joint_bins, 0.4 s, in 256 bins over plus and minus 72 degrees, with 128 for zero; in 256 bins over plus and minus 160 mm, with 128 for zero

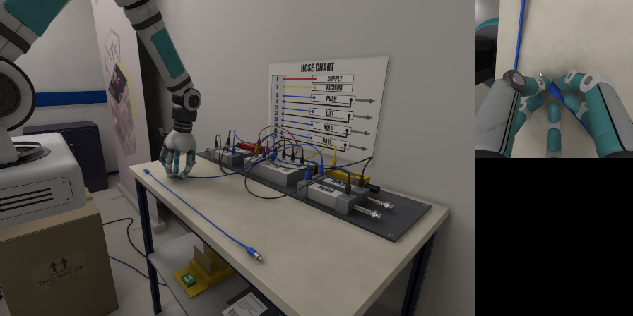R joints -21 31 116 16 40 48, 457 200 20, -16 13 -98, 75 -63 -21, 27, tips 0 -22 147, 21 -7 146, 13 18 147, -13 18 147, -21 -7 147. Torso joints 720. Base. Camera 130 -552 324, 59 75 -30, 79 -62 -1

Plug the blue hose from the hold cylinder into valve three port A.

127 128 128 128 128 128 44 128 128 128 128 128 128 128 128 128 128 128 128 128 128 128 128 128 128 128
